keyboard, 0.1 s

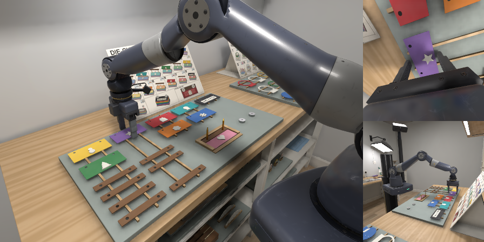R -197 395 632, 0 100 0, 68 1 -73, 70. Base. Camera 428, -1 50 87, 100 2 0

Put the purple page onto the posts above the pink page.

> s1 x16
